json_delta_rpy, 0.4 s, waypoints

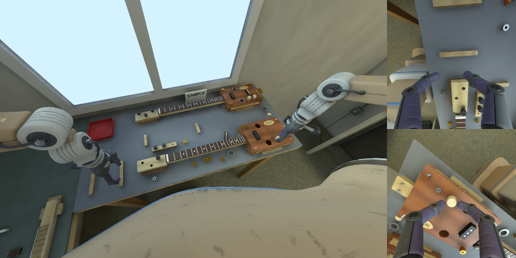R 282 -516 80, 0 -2 -100, -58 81 -2, 23, tips 0 -20 146, 0 20 146. L 296 250 102, 0 0 -100, 100 0 0, 47, tips 0 32 146, 0 -32 146. Base. Head -14 57. Camera 83 -19 646, 52 -13 -84, -25 -97 0

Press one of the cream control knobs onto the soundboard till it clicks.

{"right": {"position": {"x": -0.5, "y": -0.1, "z": 7.9}, "rotation": {"roll": 1.1, "pitch": 0.1, "yaw": 0.0}, "grip": 0.08, "thumb": {"thumb_x": 0.0, "thumb_y": 7.4, "thumb_z": 0.0}, "index": {"index_x": 0.0, "index_y": -7.1, "index_z": 0.0}}, "left": {"position": {"x": -0.3, "y": -0.3, "z": 0.2}, "grip": 0.38, "thumb": {"thumb_x": 0.0, "thumb_y": 0.4, "thumb_z": -0.3}, "index": {"index_x": 0.0, "index_y": -0.7, "index_z": -0.1}}, "base": {"forward": 0.0, "left": -0.1, "turn_left": 0.0}, "head": {"pan": 0.1, "tilt": 0.0}}
